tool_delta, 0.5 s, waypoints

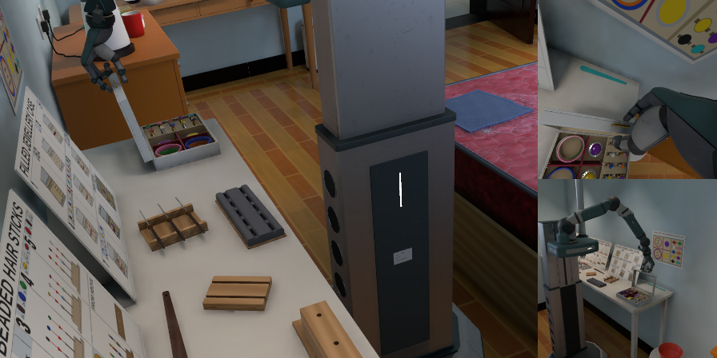R -429 416 1354, 41 91 -7, -90 42 14, 18, tips 15 24 124, 16 70 125, 6 44 74. Base. Camera 615, -7 47 88, 99 14 0

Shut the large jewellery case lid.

R469451521466502507499t500499500i500500500m500499500 B501500499
